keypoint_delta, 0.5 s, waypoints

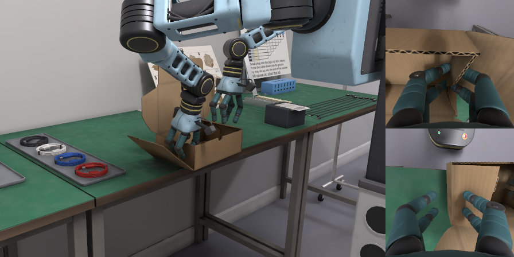R 115 332 1303, -10 99 -12, -64 -16 -75, 46, tips 19 -31 131, 19 31 131, -19 32 131, -19 -31 131. L -25 394 1136, -20 96 18, -63 2 -78, 0, tips 18 8 128, 19 -5 128, -19 -8 128, -19 5 127. Base. Camera 426, 1 27 96, 100 -3 0

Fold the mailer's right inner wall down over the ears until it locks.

R499514503510497510515508516t500500500i500501501m500498500r500500500 L499503499501501500501501500t501483491i500526483m500529481r500474482
